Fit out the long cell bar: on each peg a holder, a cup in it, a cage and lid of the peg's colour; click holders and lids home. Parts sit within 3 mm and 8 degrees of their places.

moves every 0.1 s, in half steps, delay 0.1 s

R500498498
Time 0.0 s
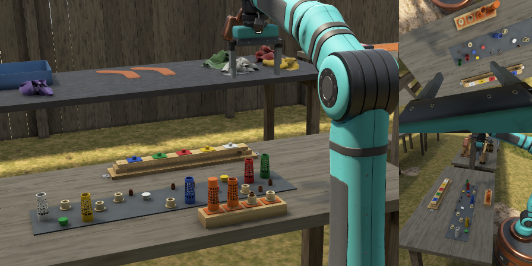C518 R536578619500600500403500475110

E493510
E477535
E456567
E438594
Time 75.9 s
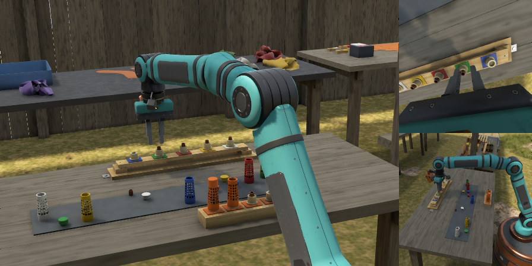C518 R463637663500600500403500475024

R456528348
R456532348
R458536349
R459538353
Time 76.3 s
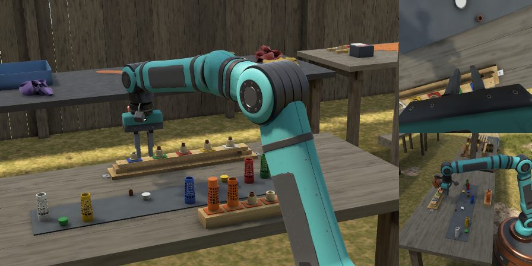C518 R456641640500600500403500475024

R465546371
R472550398
R483540436
hold
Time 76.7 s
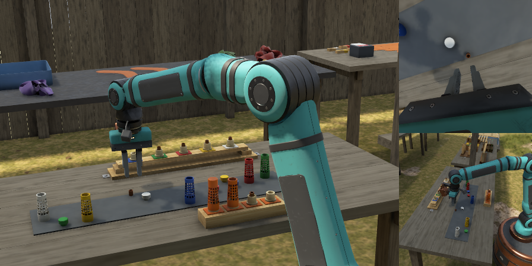C518 R450648620500600500403500475024

R500508485
hold
hold
hold
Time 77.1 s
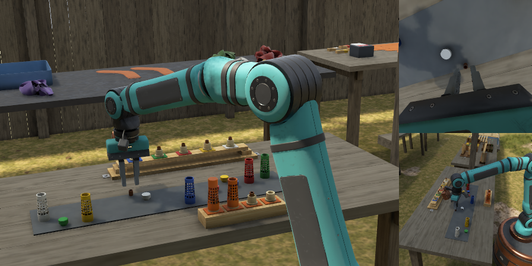C518 R449652616500600500403500475024

R500512498
R500526498
R500534498
R502530499
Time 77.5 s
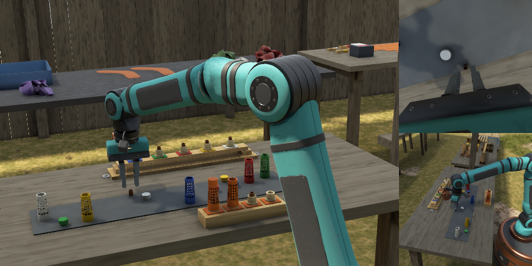C518 R449653616500600500403500475024

R502518499
hold
hold
R502498499500500500485
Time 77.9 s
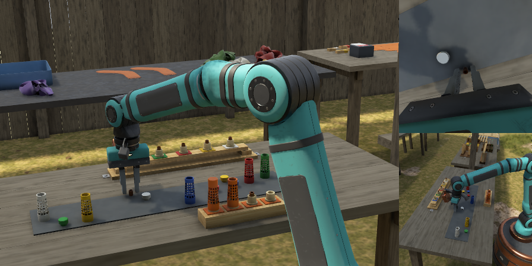C518 R449657616500600500403500475024

R502498499
hold
hold
hold
hold
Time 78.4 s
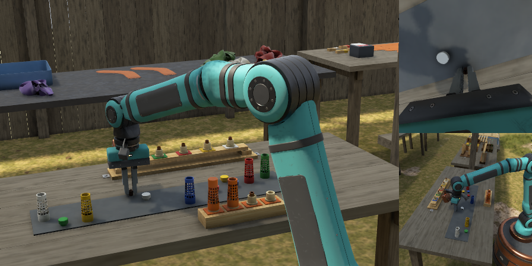C518 R449657616500600500403500475011

R500472525
R499446553
R498428590
R496424613
R495428631
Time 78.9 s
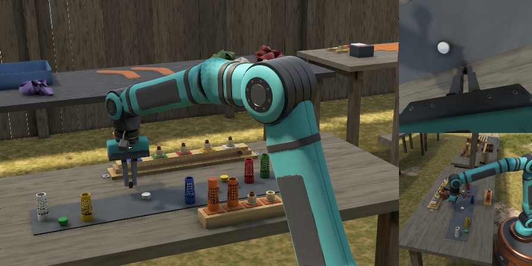C518 R448652622500600500403500475011

R495434639
R496442646
R496452646
R497470633
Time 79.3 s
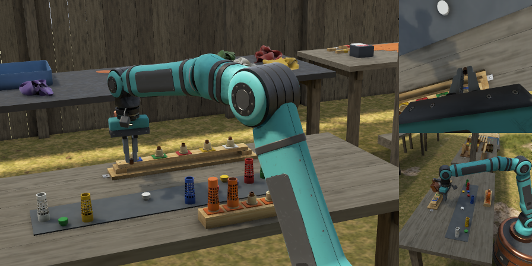C518 R447642642500600499403500475011

R498490613
R499500576
R502502542
hold
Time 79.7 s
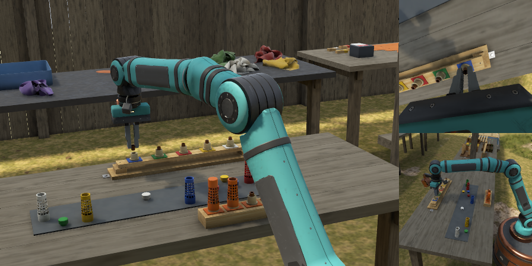C518 R446639661500600499403500475011

hold
hold
hold
R500506500
R500514500
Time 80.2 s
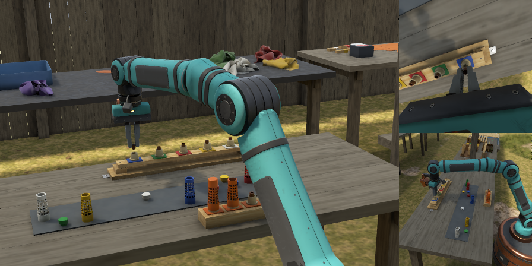C518 R446639663500600500403500475011

R500522500
R502524500
R502526499
R502526499
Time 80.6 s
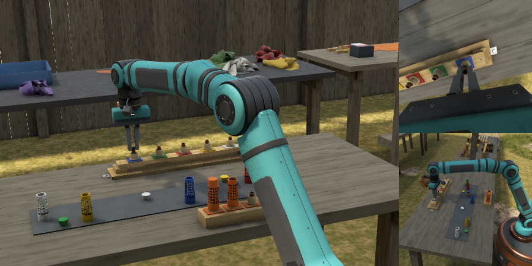C518 R446642663500600500403500475011

R502514499
R502502500
R502496500
hold
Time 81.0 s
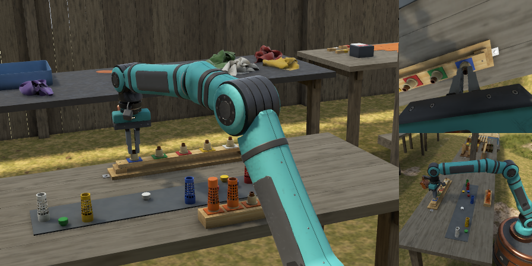C518 R446644663500600500403500475011

hold
hold
R502496500502500500513
hold
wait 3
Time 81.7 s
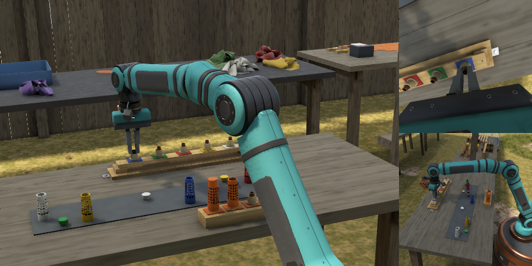C518 R446644663500600500403500475011

hold
hold
hold
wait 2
R498464491500500502513
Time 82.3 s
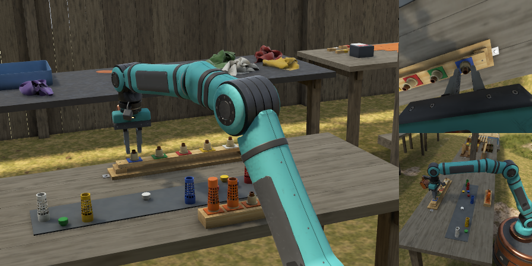C518 R446644664500600500403500475024

R491434479
R474420450
R457428419
R440448394
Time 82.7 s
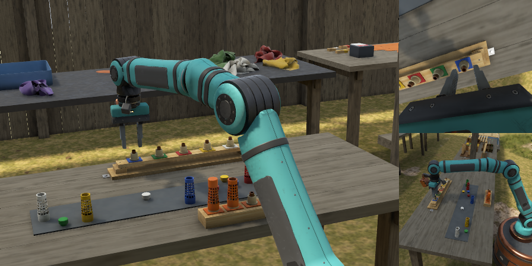C518 R445638661500600500403500475037

R433466382
R428480376
R429488374
R428494372
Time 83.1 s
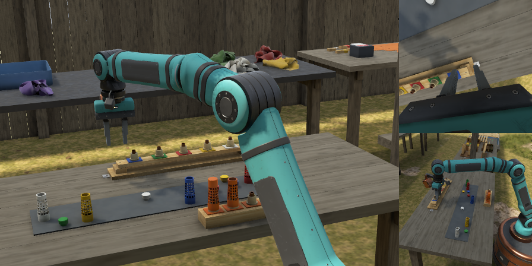C518 R435631645500600500403500475037

R427496372500500500500
R427498372
R428500372
R429500372
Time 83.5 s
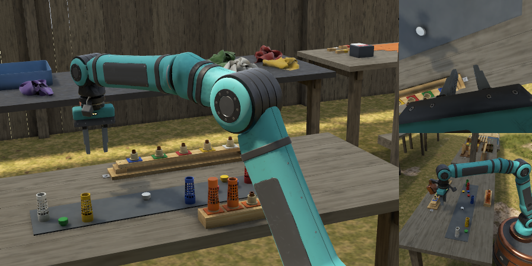C518 R424631626500600500403500475037

R429502372
R429506373
R427506372
R429508373
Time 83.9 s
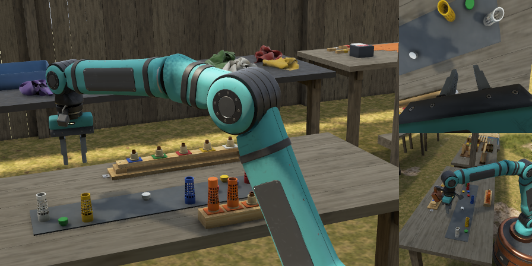C518 R412632607500600501403500475037

R430512377
R439522392
R451532411
R469528443
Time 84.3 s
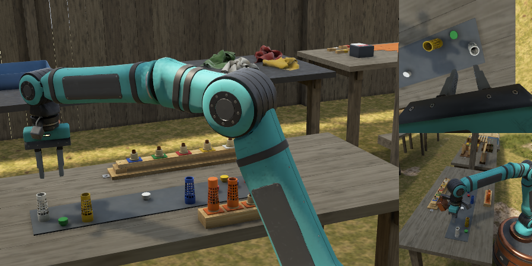C518 R401634588500600501403500475037

hold
R495504486
hold
hold
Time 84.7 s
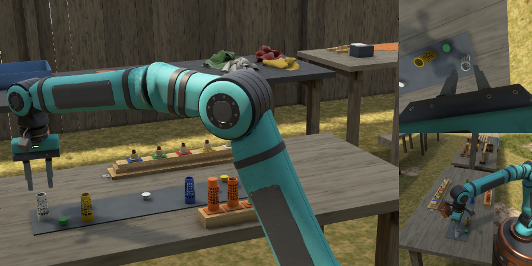C518 R397638581500600500403500475037

hold
R502518499
R500536498
R500546498
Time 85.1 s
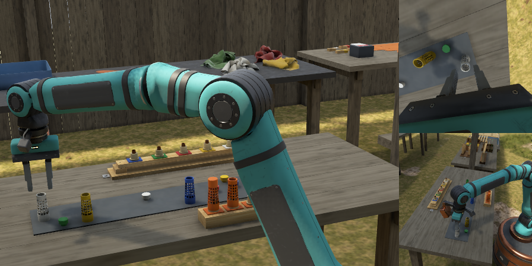C518 R397639581500600500403500475037

R500540498
R502524499
hold
hold
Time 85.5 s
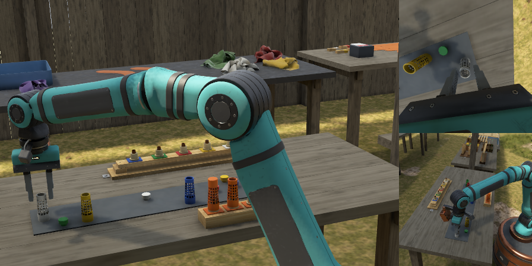C518 R397645581500600500403500475037

R502498499500500500484
hold
hold
hold
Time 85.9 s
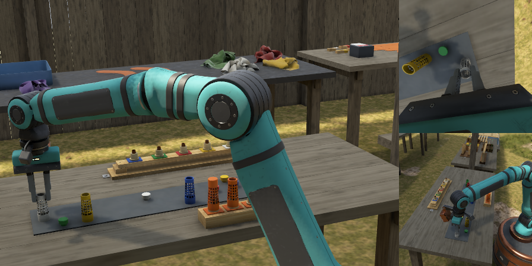C518 R397646581500600500403500475024

hold
R502496499500500500497
R502496499500500500497
R502496499500500500497
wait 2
R526482521
R551468544
R582460568
R598458583
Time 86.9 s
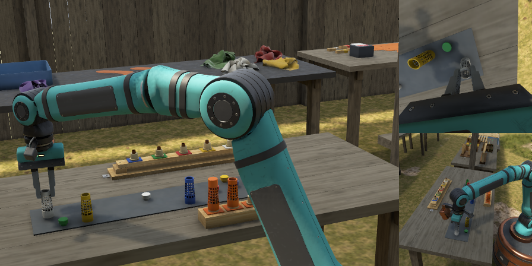C518 R401644584500600500403500475023

R609464592
R614466595
R616470596
R615472598
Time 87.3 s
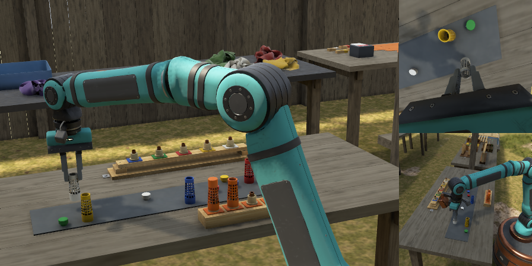C518 R417638598500600500403500475023

R615472598
R615472598
R615474598
R615476598
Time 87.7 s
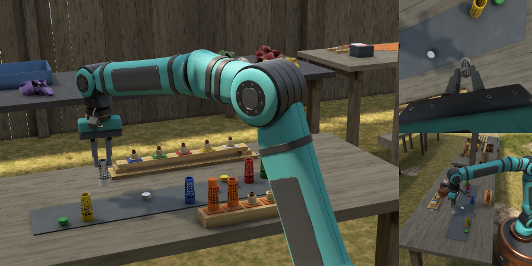C518 R434635613500600500403500475023

R615476598
R615476598
R617476598
R617478598
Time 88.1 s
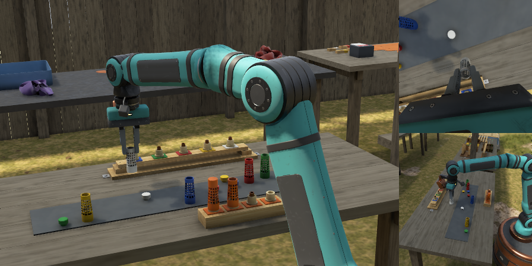C518 R451631628500600500403500475023

R617480598
R615480598
R615480598
R615482598
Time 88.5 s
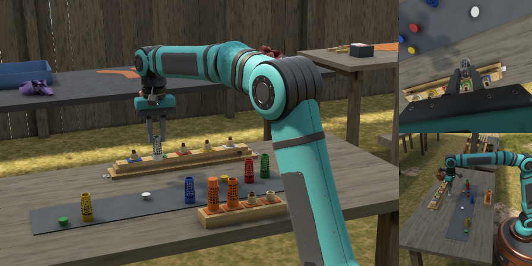C518 R469628643500600500403500475023

R617482598
R617482598
R617482598
R617484598
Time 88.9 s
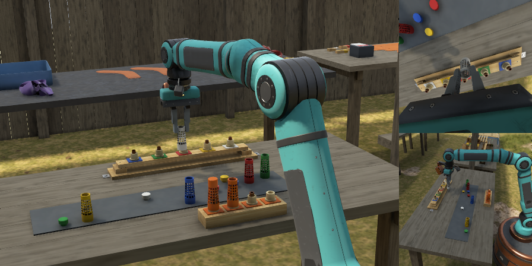C518 R486626659500600500403500475023

R617486598
R617488598
R617490598
R615494598
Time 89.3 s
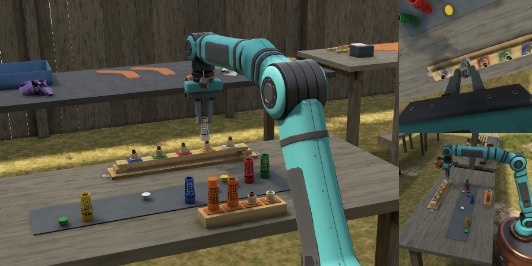C518 R503624674500600500403500475023

R605502589
R590508575
R561510551
R534504527
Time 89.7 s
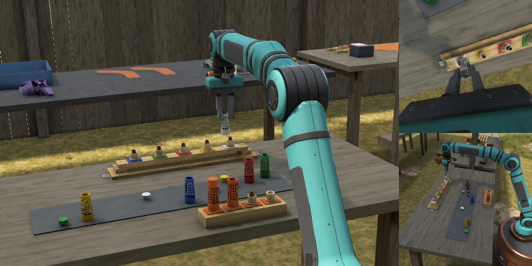C518 R519625688500600500403500475023

hold
hold
hold
hold
R500514498
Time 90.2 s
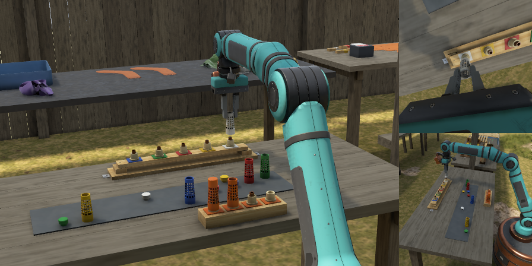C518 R522626690500600500403500475023

R500530498
R500542498
R500544498
R499544498
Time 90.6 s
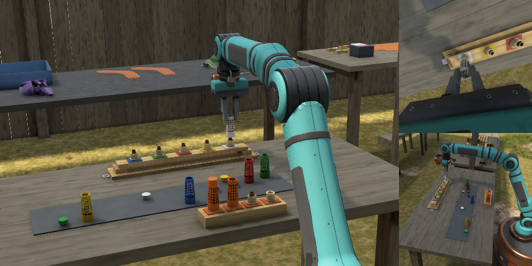C518 R522629690500600500403500475023

R499540498
R500526498
R500510500
hold
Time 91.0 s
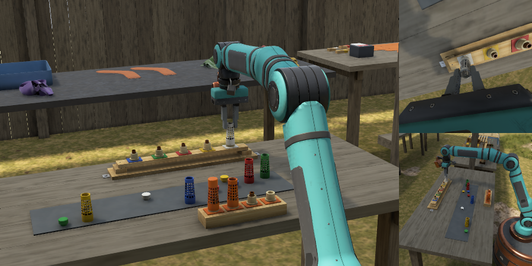C518 R522635690500600500403500475024

hold
R500498498
hold
hold
R500498498502500500514
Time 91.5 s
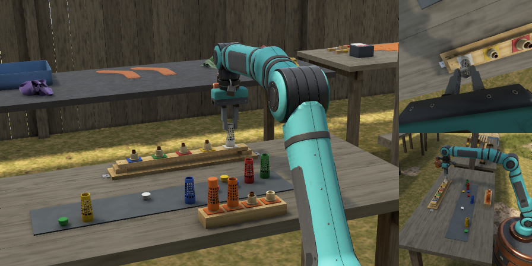C518 R522635690500600500403500475024

hold
hold
hold
hold
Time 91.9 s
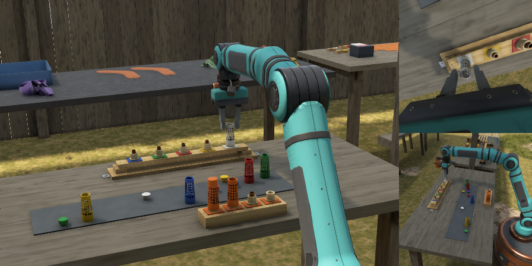C518 R522635690500600501403500475038

hold
R505466489
R512438476
R529432443
R546450411
R558478385
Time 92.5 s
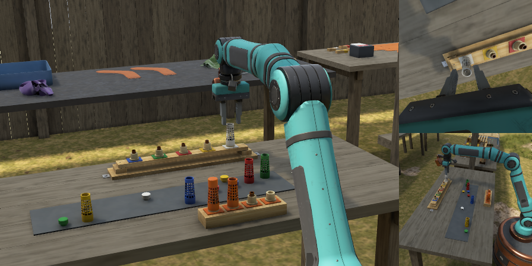C518 R523629687500600501403500475038

R563498374
R564514370
R564522370
R564528370
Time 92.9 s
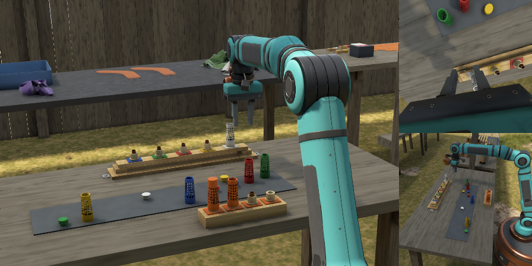C518 R532627670500600501403500475038

R563532374
R555542390
R543548414
R527540445498502500500
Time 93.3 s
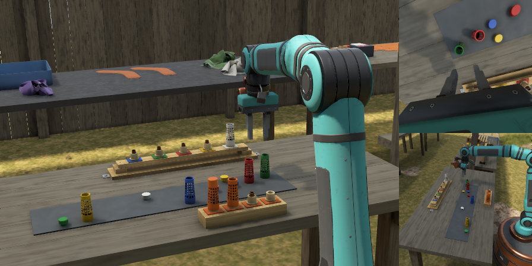C518 R542632651500600501403500475038

R514524470
hold
hold
R501498496
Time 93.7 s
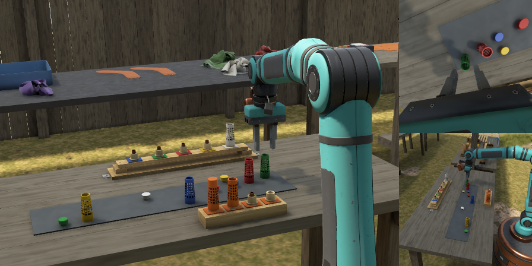C518 R545638644500600500403500476038

hold
R500502498
R500518498
R500538498
R500544498
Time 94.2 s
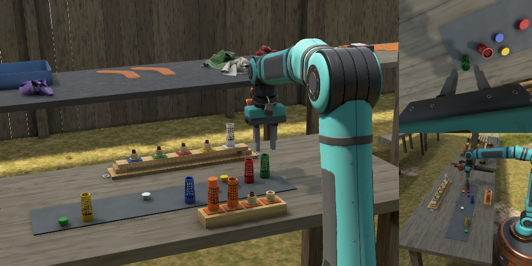C518 R545638644500600500403500476038

R500540498
R500524498
R500512498
hold
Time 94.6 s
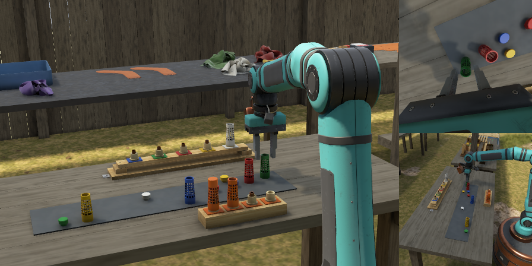C518 R545645644500600500403500476038

R500500498500500500483
hold
hold
hold
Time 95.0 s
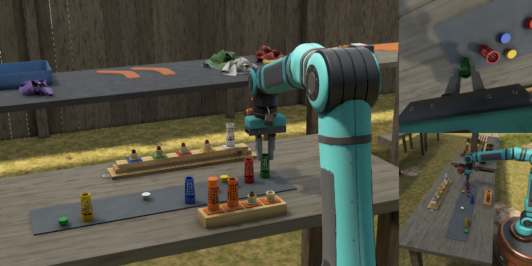C518 R545646644500600500403500476023

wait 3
R499498498
hold
hold
R469478507
R440458516
R405444528
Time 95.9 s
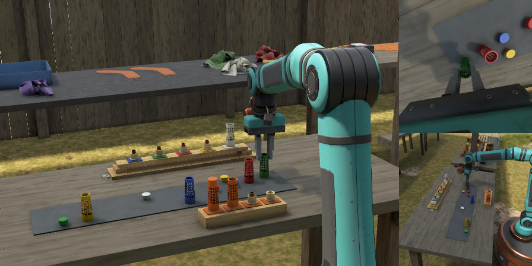C518 R544645644500600500403500476023

R382442537
R368446542
R361450544
R359452544
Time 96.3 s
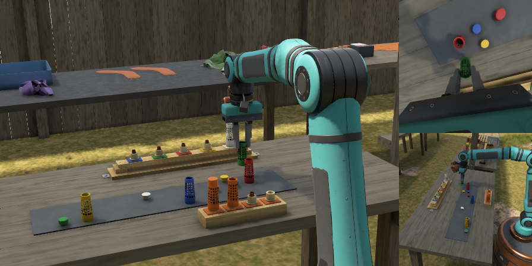C518 R526636650500600500403500476023

R358456543
R358460543
R357462545
R357464545
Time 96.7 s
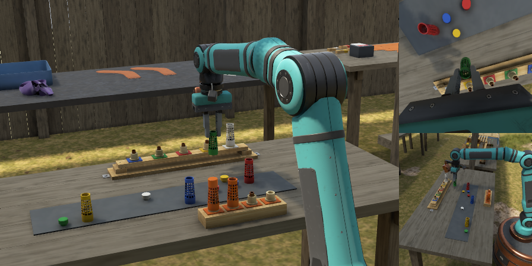C518 R505630657500600500403500476023

R355468545
R355472545
R357478545
R371490540
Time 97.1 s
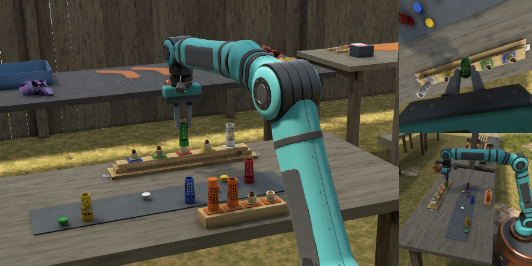C518 R482625664501600500403500476023

R389502534
R426506523
hold
hold
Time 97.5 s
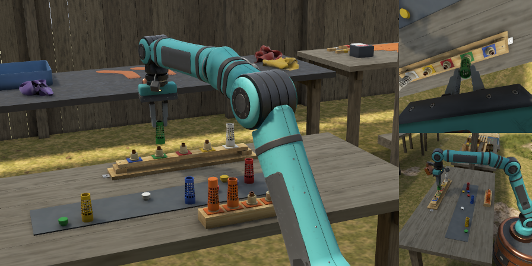C518 R466626670501600500403500476023

R498496500
hold
hold
hold
hold
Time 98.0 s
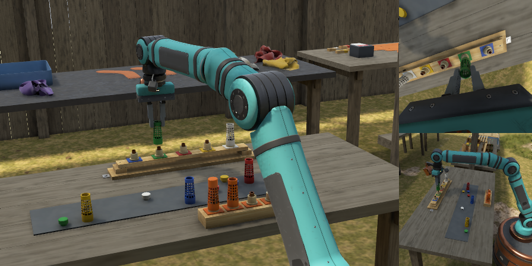C518 R465626670500600500403500476023

hold
R504496499
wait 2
R504514499
R506530499
R506542499
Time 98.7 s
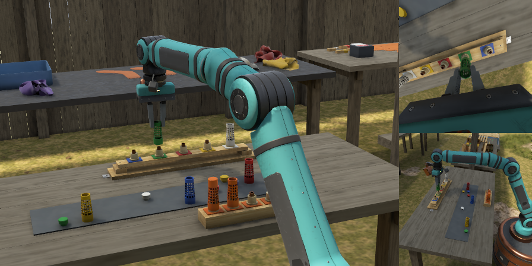C518 R465626670500600500403500476023

R504542499
R502542499
R502538499
R502526499
